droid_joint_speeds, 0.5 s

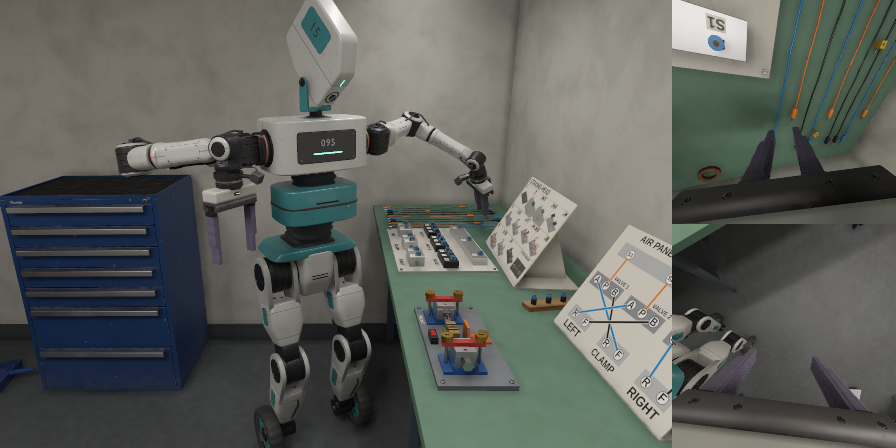R joints 94 83 -84 123 -84 98 15, 345 -369 209, 0 0 -100, 44 -90 0, 100. L joints 78 125 -107 93 -117 62 58, 47 791 85, -21 45 -87, -94 15 30, 33. Torso joints 394. Base. Camera 1406 -656 602, -84 45 -29, 48 88 -2

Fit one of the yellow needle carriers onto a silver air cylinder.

[0.00, 0.00, 0.00, 0.00, 0.00, -0.01, 0.00, 0.22, 0.42, -0.14, -0.33, -0.97, 0.15, -0.37, 0.31, 0.75, 0.002, 0.000, 0.000, 0.000]
